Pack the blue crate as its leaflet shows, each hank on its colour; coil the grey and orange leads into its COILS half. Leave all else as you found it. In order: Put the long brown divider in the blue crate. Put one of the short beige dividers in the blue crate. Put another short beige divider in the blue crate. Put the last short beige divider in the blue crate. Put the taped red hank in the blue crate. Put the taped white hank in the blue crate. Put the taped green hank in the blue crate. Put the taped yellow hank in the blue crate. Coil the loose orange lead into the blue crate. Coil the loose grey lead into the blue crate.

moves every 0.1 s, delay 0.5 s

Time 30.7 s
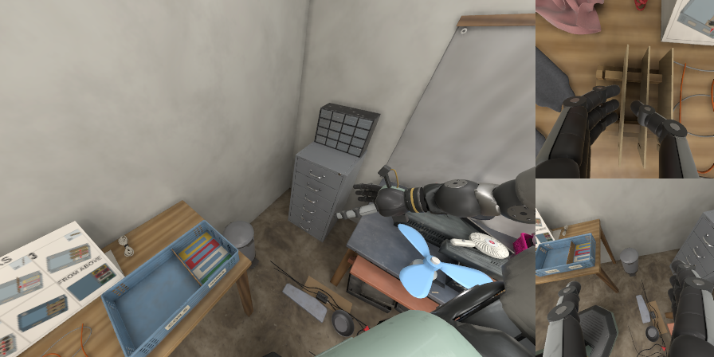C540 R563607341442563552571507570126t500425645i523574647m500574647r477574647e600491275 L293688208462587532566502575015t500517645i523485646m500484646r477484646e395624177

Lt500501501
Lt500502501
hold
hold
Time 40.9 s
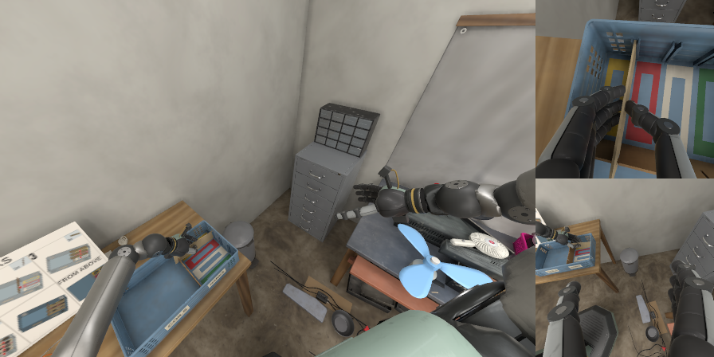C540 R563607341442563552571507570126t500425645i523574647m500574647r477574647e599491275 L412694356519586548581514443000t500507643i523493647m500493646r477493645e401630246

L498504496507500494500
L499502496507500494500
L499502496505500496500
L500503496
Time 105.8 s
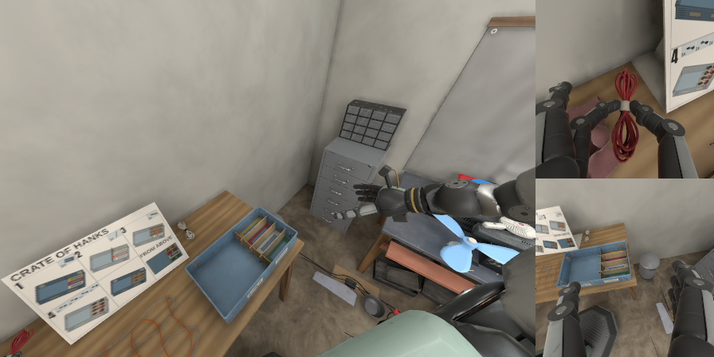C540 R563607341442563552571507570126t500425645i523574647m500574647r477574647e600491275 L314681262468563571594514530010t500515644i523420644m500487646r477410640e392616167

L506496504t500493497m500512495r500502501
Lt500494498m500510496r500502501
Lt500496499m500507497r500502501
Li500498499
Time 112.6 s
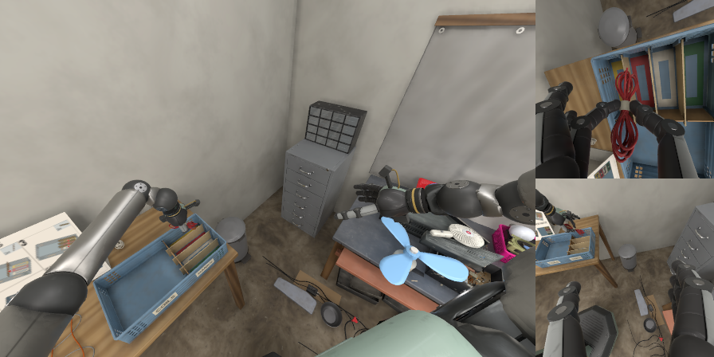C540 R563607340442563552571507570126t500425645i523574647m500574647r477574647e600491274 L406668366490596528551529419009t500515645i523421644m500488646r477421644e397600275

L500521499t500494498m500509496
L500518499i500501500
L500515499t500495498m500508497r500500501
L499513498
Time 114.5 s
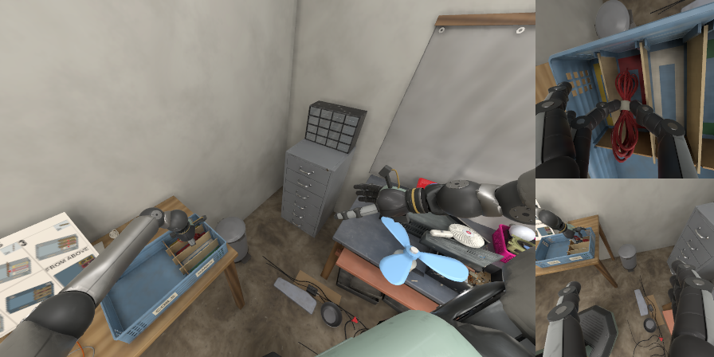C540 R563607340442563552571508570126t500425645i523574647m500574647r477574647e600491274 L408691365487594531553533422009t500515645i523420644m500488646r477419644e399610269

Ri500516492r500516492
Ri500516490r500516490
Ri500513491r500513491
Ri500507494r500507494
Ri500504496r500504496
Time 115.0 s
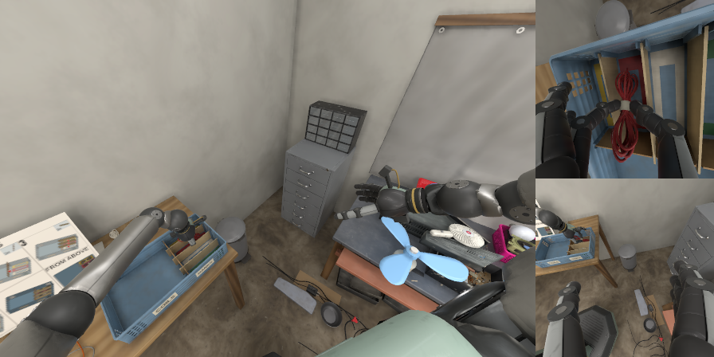C540 R563607340442563552571508570126t500425645i523579645m500574647r477579645e600491274 L408691365487594531553533422009t500515645i523420644m500488646r477419644e399609269

Ri500504496r500504496
Rt500504500m500497500 L499499498t500497499m500504498
Rt500507500m500493500 L498498498t500499500m500501500
Rt500510500m500490500 Lt500501500m500499500
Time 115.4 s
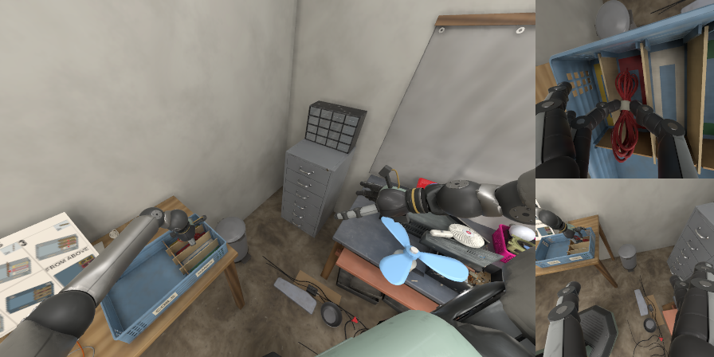C540 R563607340442563552571508570126t500424645i523598633m500574647r477598633e600491274 L408691365487594531553533422009t500515645i523420644m500488646r477419644e399609269

Rt500510500m500490500
Rt500509500m500490500 Lt500502500m500499500
Rt500508500m500490500
Rt500506499m500489499 L500494499t500505500i500499499m500495500r500499499
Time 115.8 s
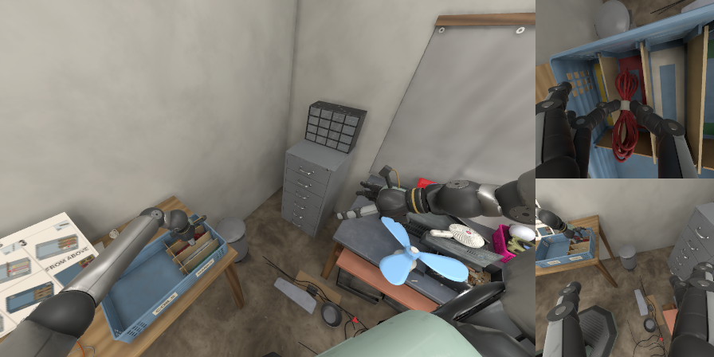C540 R563607340442563552571508570126t500426645i523598634m500572647r477598634e600491274 L408691365487594531553533422010t500515645i523420644m500487646r477419644e399609269

Rt500506499m500489499 L500486499t500507500i500488493m500493500r500489494
Rt500506500m500489500 L500476498t500506500i500484491r500486492e495492503
Rt500508500m500489500 L500469498i500484490m500496500r500487491e495490505
Rt500508500m500489500 L499462496501499497500i500489492r500488491e492491501
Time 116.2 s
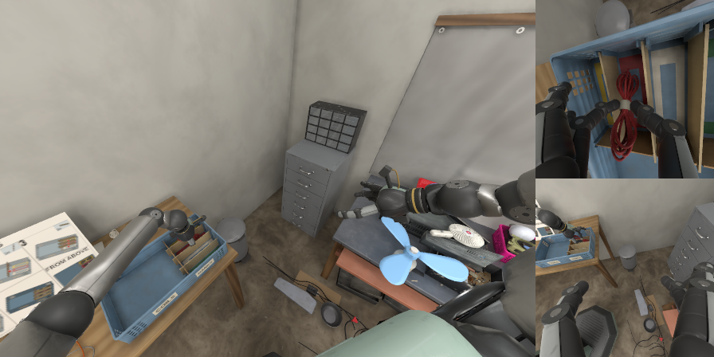C540 R563607340442563552571508570103t500438646i523598633m500559647r477598633e600491274 L407690365487594531553533422013t500517645i523420644m500486647r477419644e398609269

Rt500509500m500488500 L498452491504497492500r500491493e485493493
Rt500509499m500488500 L495444486506496486500e476494484
Rt500509499m500494500 L493442481508495480500i500497497e464488476
Rt500509500m500495500 L493442478509494477500r500499499e457481468
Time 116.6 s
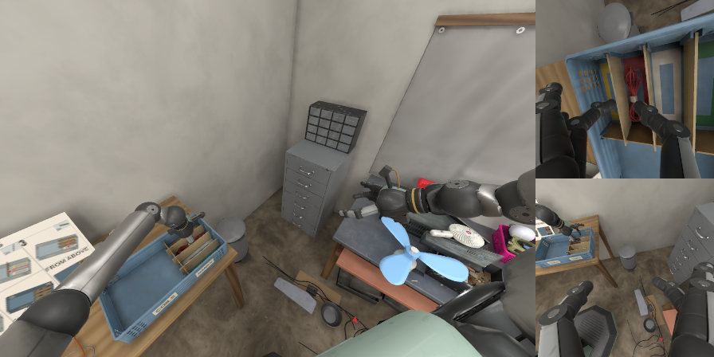C540 R563607340442563552571508570084t500444645i523598633m500546646r477598633e600491274 L408683365487594531553533422025t500523645i523407637m500480647r477409638e397608269

Rt500509500m500496500 L494442476510493476500i500498498e462486464
Rt500510500 L495445477510493476500i500496496
Rm500499500 L496449478510494476500i500497497
Rt500506499i500504497m500489497r500504497 L495452478510494476500
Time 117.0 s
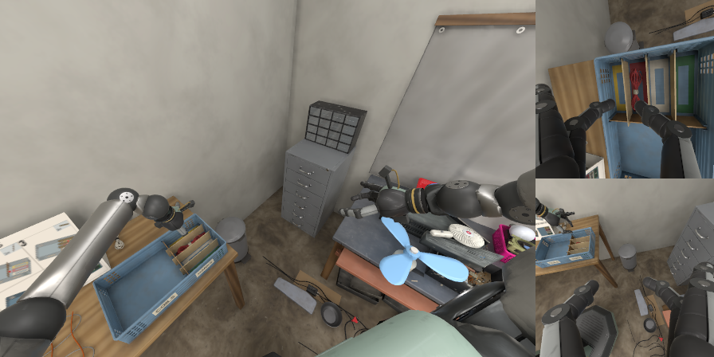C540 R563607340442563552571508570061t500454645i523598633m500532647r477598633e599491274 L407662361500593538561530427027t500524645i523400631m500478647r477398630e390605265

Rt500501500i500505496m500499500r500505496 L495458477511494476500
Rt500503500 L495462475514491479500i500497498
Rt500503500m500499500 L495466472517488485500
Rt500500501m500503501 L496471470518486490500i500496496
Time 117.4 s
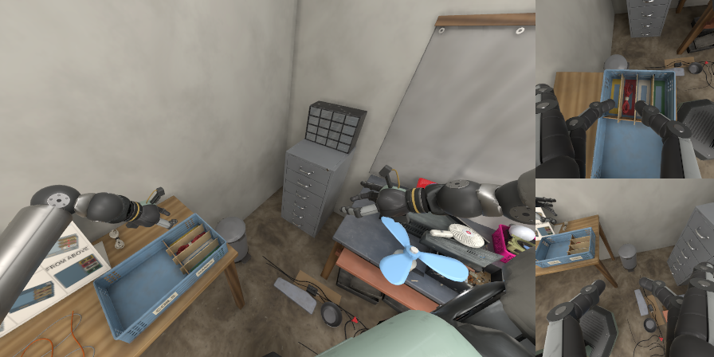C540 R563606341442563552571508570047t500464645i523598633m500528646r477598633e600491274 L405637353525581552577517438028t500524645i523401632m500478647r477398629e374600251

Rt500502500 L497480472518486492500
L498487475517487492500e528533444
L497490473518485492500e550548447
L495492472519484492500e561548449
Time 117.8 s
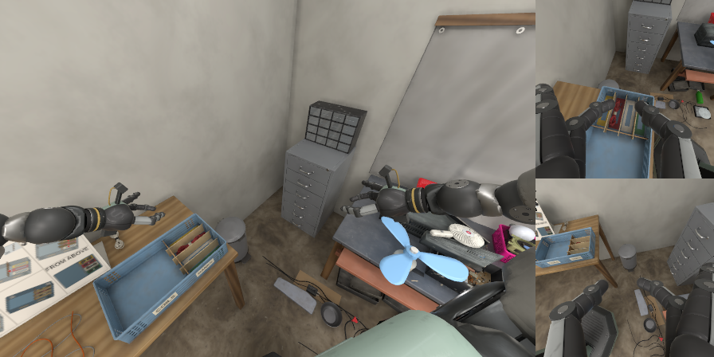C540 R563607341442563552571508570041t500467645i523601630m500526646r477601630e600490274 L404619343539560569586502450028t500524645i523400632m500478647r477398629e368604231

Rt500501500 L495496479513488495500e545530464
Le519510487
hold
hold
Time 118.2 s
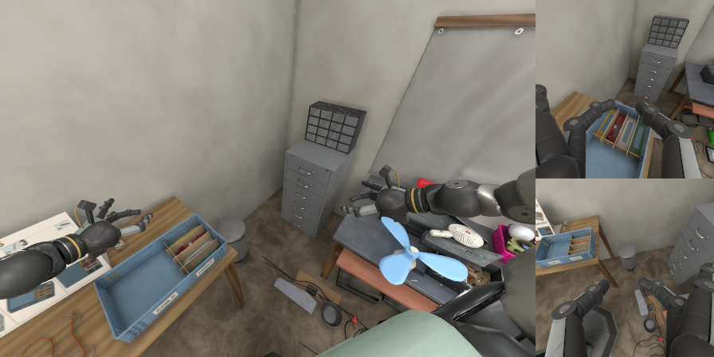C540 R563607341442563552571507570041t500469645i523601630m500528647r477601630e600491275 L402610333529536589595502468028t500524645i523397629m500478647r477398629e373614205

hold
L500498498
R501498497
R501497497
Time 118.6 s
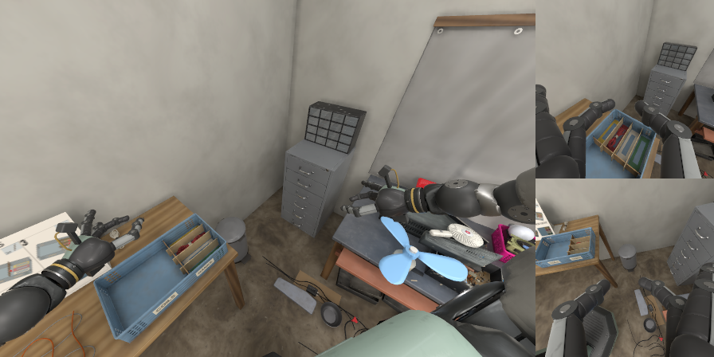C540 R563607341442563552571507570040t500470645i523601630m500528647r477601630e599491275 L400608327518521596598501481028t500524645i523397629m500478647r477398629e389627190

hold
hold
hold
R501499499 B501502502
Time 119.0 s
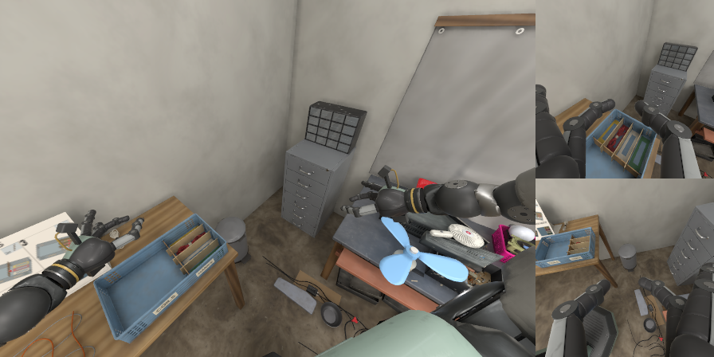C540 R563607341442563552571508570040t500470645i523601630m500528647r477601630e600491275 L400609326518521596598500481028t500524645i523397629m500478647r477398629e390627190

B504508506
B508517513
B513525519
B517534526
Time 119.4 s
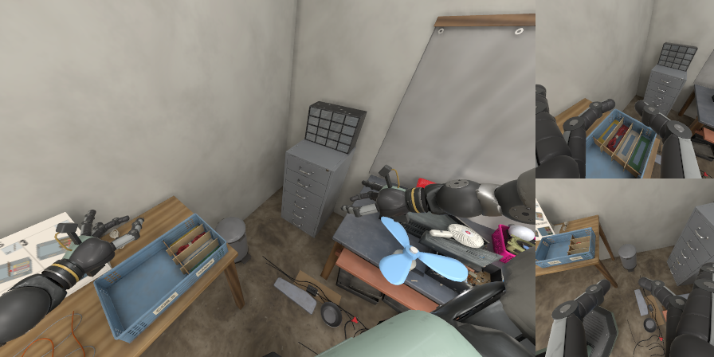C540 R563606341442563552571507570040t500470645i523601630m500528647r477601630e600491275 L400609326518521596598500481028t500524645i523397629m500478647r477398629e390627190

B519540530
B521546535
B524552540
B526557543
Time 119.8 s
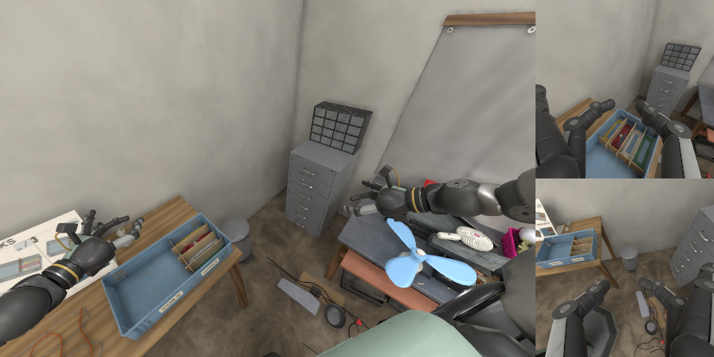C540 R562607341442562552571508570040t500470645i523601630m500528647r477601630e599491274 L399608327518521596598501481028t500524645i523397629m500478647r477398629e389627191

B527559545
B528563548
B528563549
B529564549
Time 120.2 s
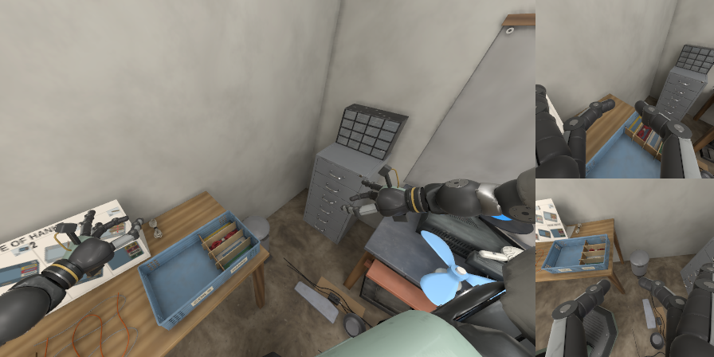C540 R563606341442563552571508570040t500470645i523601630m500528647r477601630e603490272 L400609326518521596598500481028t500524645i523397629m500478647r477398629e392626191

B528561546
B526558544
B525554542
B523550539
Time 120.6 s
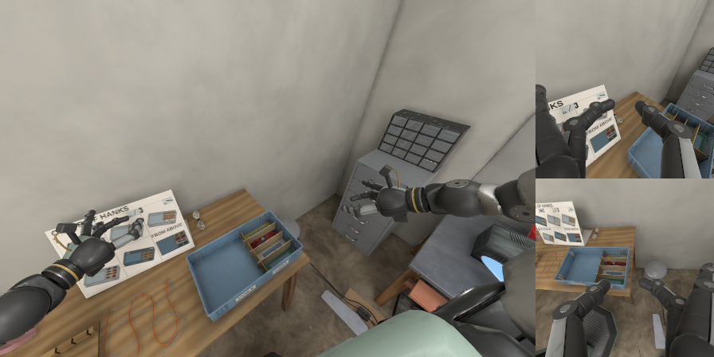C540 R563607341442563552571508570040t500470645i523601630m500528647r477601630e604490272 L400609326518521596598500481028t500524645i523397629m500478647r477398629e393626191

B521545535
B518537528
B514529522
B511522517
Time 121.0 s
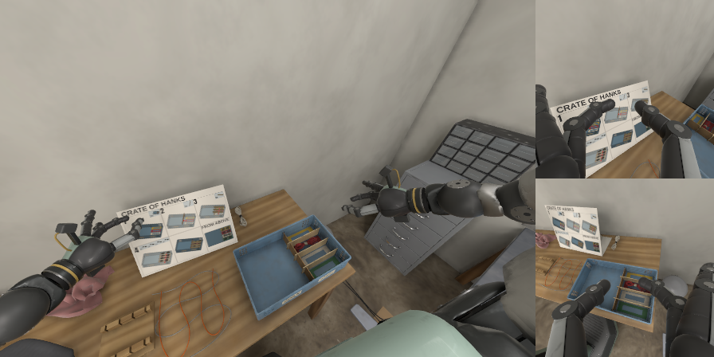C540 R564606340442563552571507570040t500470645i523601630m500528647r477601630e605490272 L401609326518521596598500481028t500524645i523397629m500478647r477398629e393626190

B507514511
hold
hold
hold
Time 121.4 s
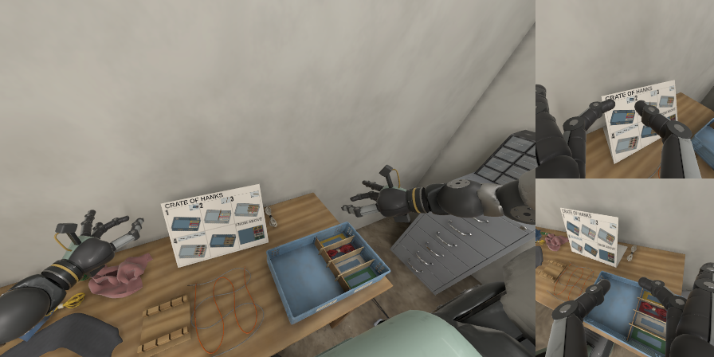C540 R564606340443563552571507570040t500470645i523601630m500528647r477601630e604490273 L401609326518521596598500481028t500524645i523397629m500478647r477398629e393626190

hold
hold
hold
hold
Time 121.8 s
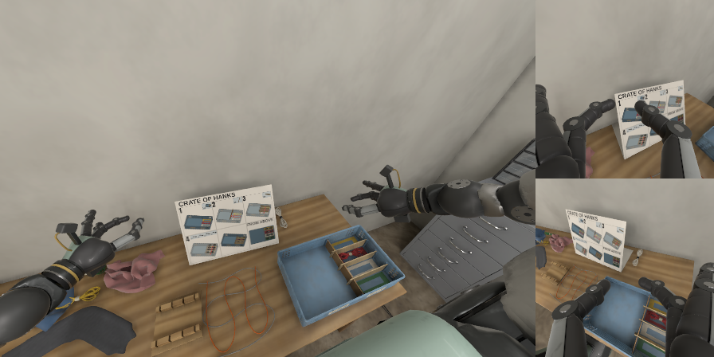C540 R564606340442563552571507570040t500470645i523601630m500528647r477601630e601490274 L401609326518521596598500481028t500524645i523397629m500478647r477398629e391627189

hold
hold
hold
R500500499
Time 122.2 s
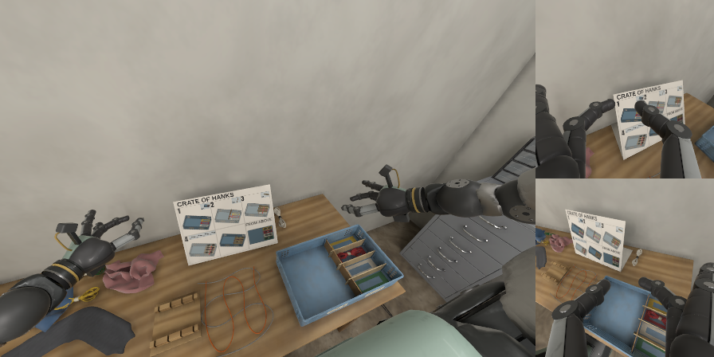C540 R563606341442563552571508570040t500470645i523601630m500528647r477601630e599490275 L400609326518521596598500481028t500524645i523397629m500478647r477398629e389627190

R499500500499501501500
R499501501498502502500
R500503502497504503500
R500504503496505505500
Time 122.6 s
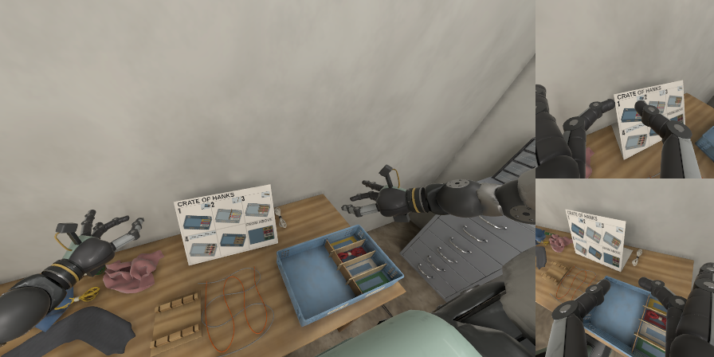C540 R563606341442563552571507570040t500470645i523601630m500528647r477601630e600490275 L400609326518521596598500481028t500524645i523397629m500478647r477398629e390627190

R499505504494506506500e510508501
R498506505493507506500e511510501
R498507506493508507500e512511503
R497507507492509509500e513513504
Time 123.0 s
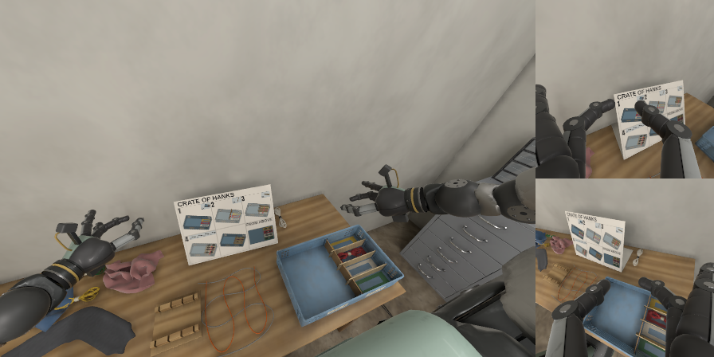C540 R563607341442563552572510568040t500470645i523601630m500528647r477601630e600491275 L400609326518521596598500481028t500524645i523397629m500478647r477398629e390627190

R496509509490511510500e514515504
R497509510490512510500e515516504
R496509511489513512500e516518505
R495510512488513513500e517521505
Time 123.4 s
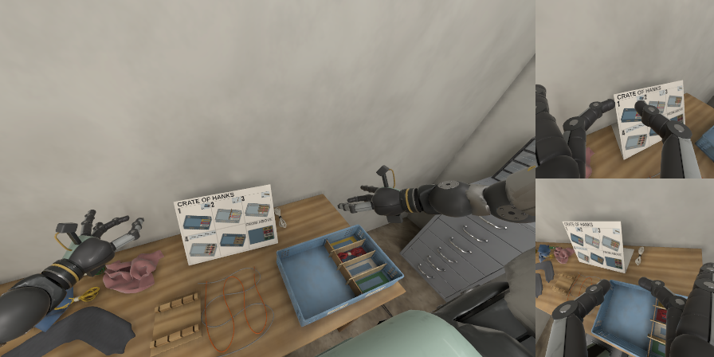C540 R562610344441562552577523559040t500470645i523601630m500528647r477601630e604494276 L400609326518521596598500481028t500524645i523397629m500478647r477398629e389627190

R494511514487515514500e517523505
R493510515487516515500e516524505
R492510516486516516500e517526505
R492509518485517517500e517528505
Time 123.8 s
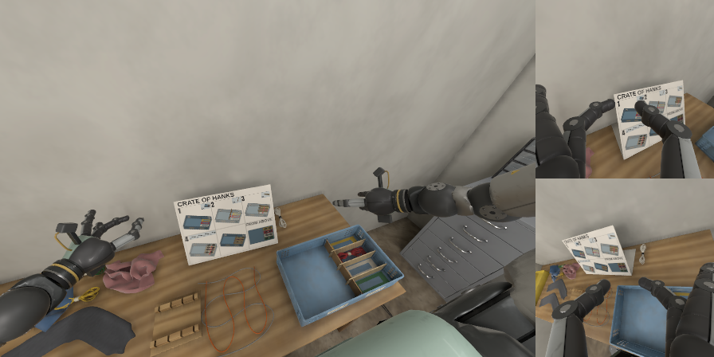C540 R561614348441561553580543541040t500470645i523601630m500528647r477601630e610501277 L400609326518521596598500481028t500524645i523397629m500478647r477398629e390627190

R491509519484519518500e516530505
R491509520483520519500e515532505
R491508521482520521500e514535505
R491508522482521522500
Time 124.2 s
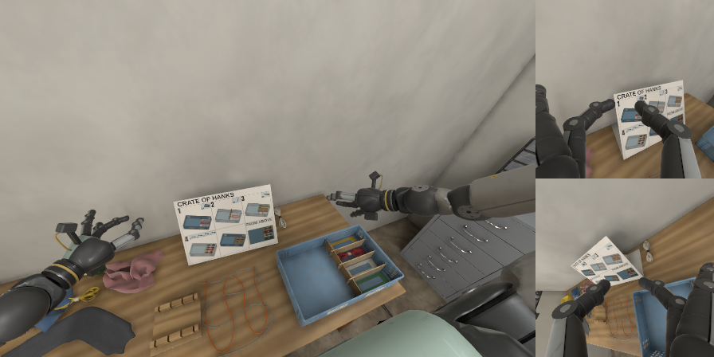C540 R558619355439558555574566513040t500470645i523601630m500528647r477601630e617510279 L400608326518521596598500481028t500524645i523397629m500478647r477398629e389626190

R491508522482522523500
R491506523481522524500
R491505523481522525500
R492505523481523526500
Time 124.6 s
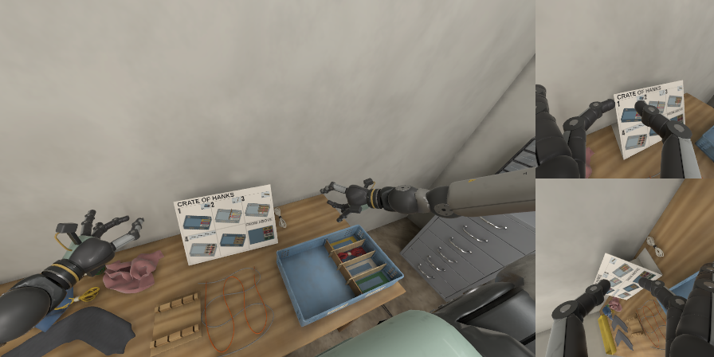C540 R554624364439554558551583476040t500470645i523601630m500528647r477601630e624523281 L400609326518521596598500481028t500524645i523397629m500478647r477398629e389627190

R493506523479523527500
R494505523479523528500
R495505523479524529500
R496506522478524530500
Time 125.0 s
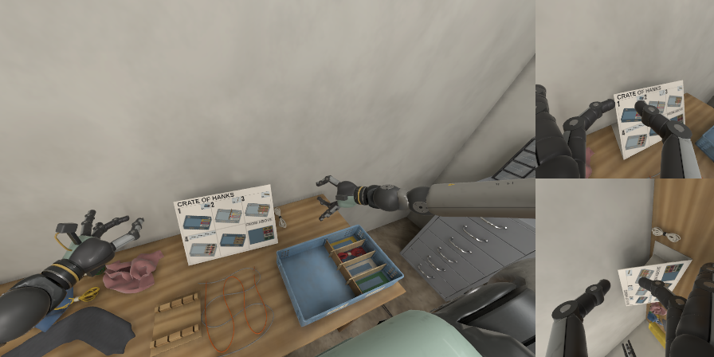C540 R550627375441550563506581442040t500470645i523601630m500528647r477601630e630540283 L400609326518521596598500481028t500524645i523397629m500478647r477398629e389627190

R497506521479524530500e494545501
R498508519478525532500e492546500
R500510517478524532500e490543499
R499509516479523532500e487542500
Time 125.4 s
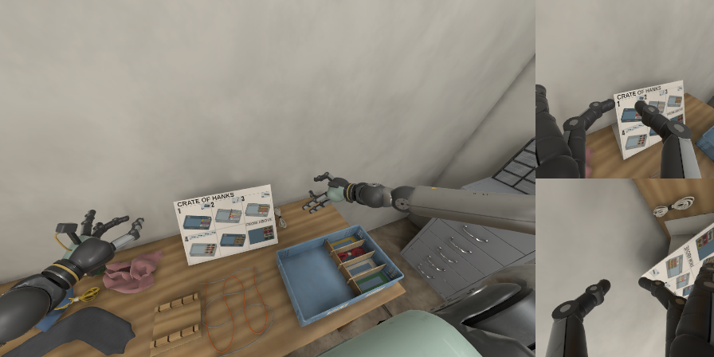C540 R547630386444546569454552428040t500470645i523601630m500528647r477601630e631558284 L400609326518521596598500481028t500524645i523397629m500478647r477398629e389627190

R499511514479523532500e485541500
R500513512478523532500e483540499
R500514510478523532500e482537499
R499515508479522531500e480535499
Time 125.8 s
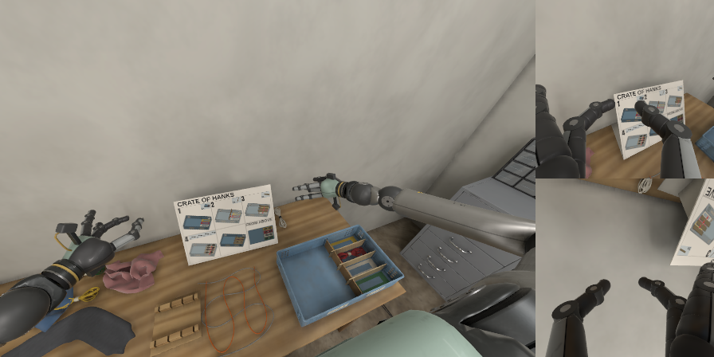C540 R546634395450544574417498444040t500470645i523601630m500528647r477601630e629577284 L400609326518521596598500481028t500524645i523397629m500478647r477398629e390626189

R498517506479521531500e479534499
R498518504479521531500e478532498
R498519502479521529500e477530498
R496520500480520528500e476528498
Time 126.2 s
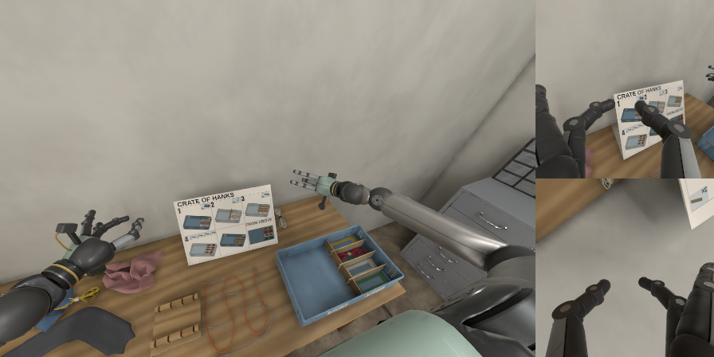C540 R546640402455545577418445484040t500470645i523601630m500528647r477601630e623594284 L400609326518521596598500481028t500524645i523397629m500478647r477398629e390627189

R495521498480519527500e477525497
R494521496481518526500e477523497
R493520495482517525500e477522497
R492520494482516523500
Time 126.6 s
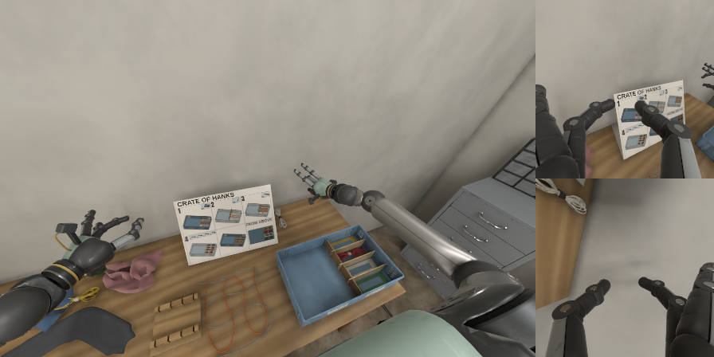C540 R546648405458549576454416529040t500470645i523601630m500528647r477601630e615609283 L400609326518521596598500481028t500524645i523397629m500478647r477398629e390627189

R491518494483515521500
R490517493484514520500
R490517492485513519500
R491516492486512516500
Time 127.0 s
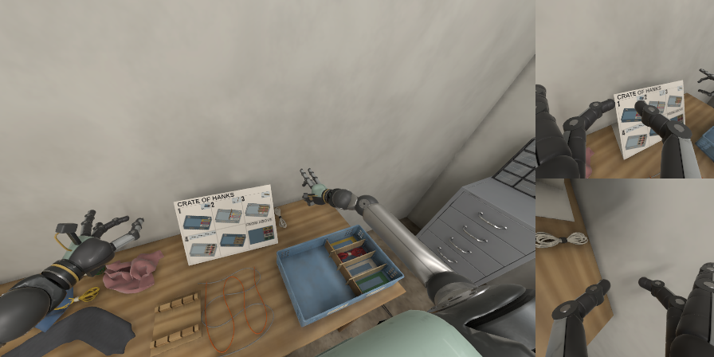C540 R543657404458554573501420560040t500470645i523601630m500528647r477601630e605620281 L400609326518521596598500481028t500524645i523397629m500478647r477398629e390627189

R490515491487511515500
R491512492488509513500
R492511493490508511500
R493509494491507510500
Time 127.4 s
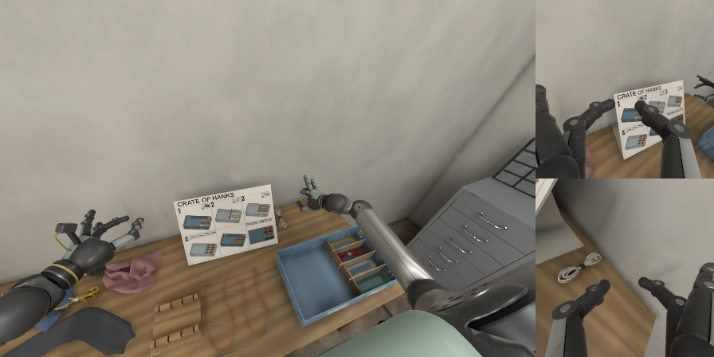C540 R539666401456558568539444573040t500470645i523601630m500528647r477601630e596628280 L400608326518521596598500481028t500524645i523397629m500478647r477398629e390626189

R493508493492506508500
R494505495495504506500
R496503496496503504500
R498501497498502503500
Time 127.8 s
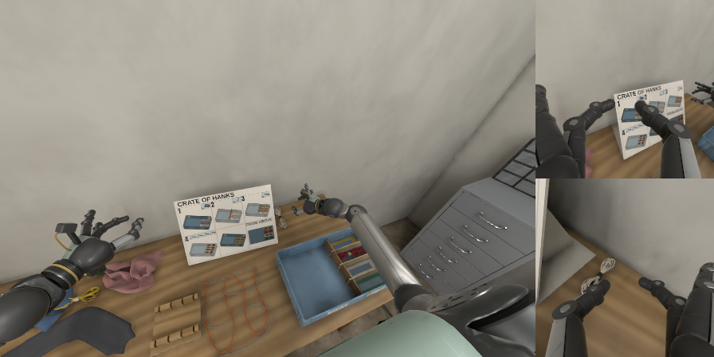C540 R535672398453561564560469573040t500470645i523601630m500528647r477601630e589632279 L400608326518521596598500481028t500524645i523397629m500478647r477398629e390626189

hold
hold
hold
hold
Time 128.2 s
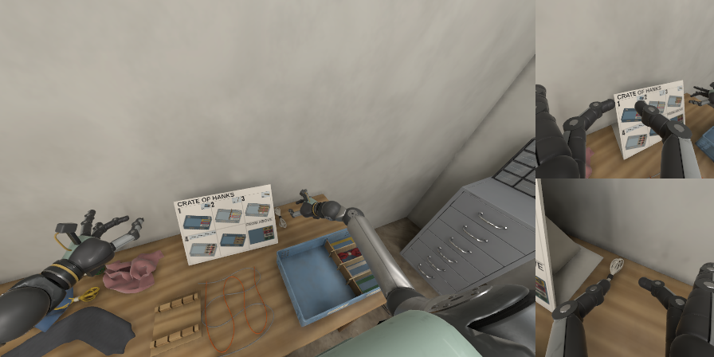C540 R532676396452562562569484571040t500470645i523601630m500528647r477601630e585634278 L400608326518521596598500481028t500524645i523397629m500478647r477398629e390626189

hold
R500500500
hold
R500499500499500500500
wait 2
R492514502500501500500t500501501m500499500
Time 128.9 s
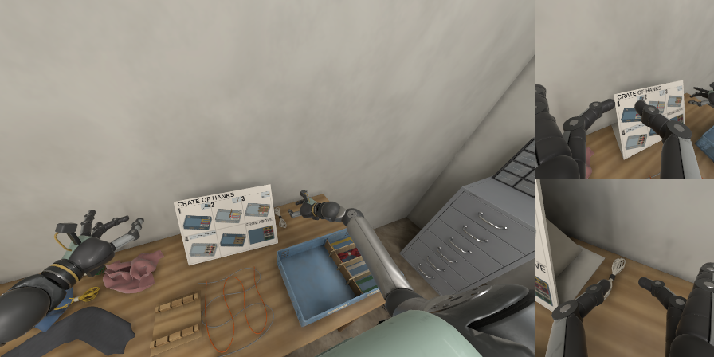C540 R531676396451562562570486570040t500470645i523601630m500528647r477601630e584635278 L400608326518521596598500481028t500524645i523397629m500478647r477398629e390626189

R483528506501503500500t500502500i500501499m500495499r500501499
R478532508501504500500t500506499i500499501m500489497r500499501
R479532508500503500500t500502500i500501499m500498500r500501499
R479533508500503500500m500503501
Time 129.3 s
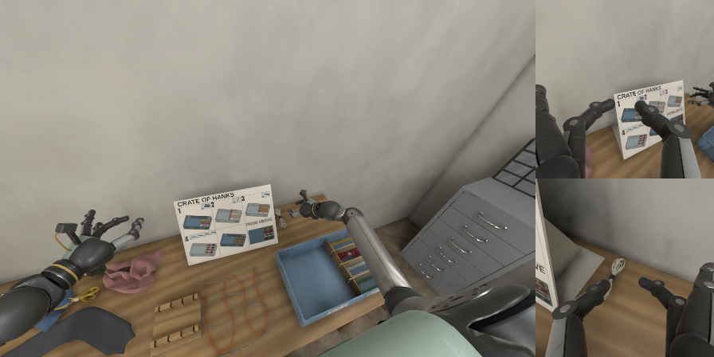C540 R531676396451562561570486570040t500470645i523601630m500528647r477601630e584635278 L400608326518521596598500481028t500524645i523397629m500478647r477398629e390626189

R482531506501504500500t500499500
R489524504t500499500i500502498r500502498
R495519501
R499515500
